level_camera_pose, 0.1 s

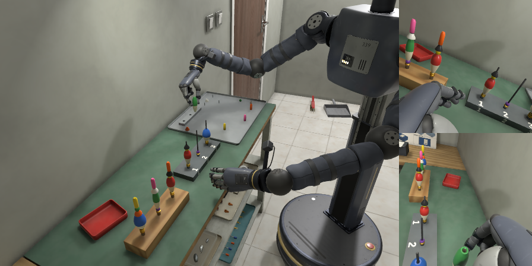R -51 552 1112, 20 93 -32, -82 -2 -57, 8, tips 15 31 125, 15 62 125, 7 45 62, -10 43 55, -22 42 51. L 72 644 763, -9 54 84, 100 4 9, 96, tips 15 12 123, 21 -106 124, 4 -106 125, -12 -107 122, -28 -104 102. Base. Camera 755, -3 54 84, 100 5 0
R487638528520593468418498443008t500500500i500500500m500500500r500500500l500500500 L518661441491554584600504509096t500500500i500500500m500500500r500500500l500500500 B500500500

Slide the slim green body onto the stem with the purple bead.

R485635515522593469422498438000t501510497i501491498r500499500l501499501
